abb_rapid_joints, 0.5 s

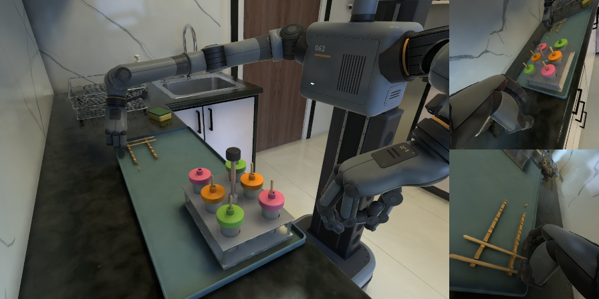R joints 63 51 -52 47 98 -69 -69, 708 -383 22, 8 -22 -97, 40 90 -17, 4, tips 17 32 107, 25 60 109, 6 44 75, -13 40 67. L joints 90 103 -92 114 117 -45 -21, 545 338 158, 0 -1 -100, -75 66 0, 30, tips 16 -23 124, 26 -70 124, 6 -70 124, -13 -40 66. Torso joints 629. Base. Camera 851 462 428, -49 -73 -48, -82 57 -2
T_ROB_R: MoveAbsJ [62.7,51.3,-51.7,47.0,97.6,-68.8,-69.0], vmax, fine, tool0;
T_ROB_R: g_MoveTo 3.9;
T_ROB_R: Set_thumb [16.9,31.7,107.5];
T_ROB_R: Set_index [25.2,60.5,109.0];
T_ROB_R: Set_middle [5.6,43.6,74.6];
T_ROB_R: Set_ring [-13.1,40.0,66.7];
T_ROB_L: MoveAbsJ [90.2,103.4,-92.3,114.5,117.2,-44.7,-20.6], vmax, fine, tool0;
T_ROB_L: g_MoveTo 30.2;
T_ROB_L: Set_thumb [16.2,-23.0,123.6];
T_ROB_L: Set_index [25.6,-69.9,124.2];
T_ROB_L: Set_middle [5.6,-69.6,124.2];
T_ROB_L: Set_ring [-13.1,-39.9,66.3];
Set_torso [628.6];
Set_base [0.0,0.0,0.0];

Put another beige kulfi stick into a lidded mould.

T_ROB_R: MoveAbsJ [62.2,50.3,-51.8,46.1,97.0,-67.7,-69.2], vmax, fine, tool0;
T_ROB_R: g_MoveTo 4.1;
T_ROB_R: Set_thumb [16.9,31.8,107.5];
T_ROB_R: Set_index [24.5,60.6,108.9];
T_ROB_R: Set_middle [5.6,43.8,74.3];
T_ROB_R: Set_ring [-13.3,40.1,65.9];
T_ROB_L: MoveAbsJ [90.2,103.3,-92.3,114.4,117.2,-44.7,-20.6], vmax, fine, tool0;
T_ROB_L: g_MoveTo 30.8;
T_ROB_L: Set_thumb [16.3,-23.1,123.6];
T_ROB_L: Set_index [25.4,-69.6,123.8];
T_ROB_L: Set_ring [-13.2,-40.3,66.1];
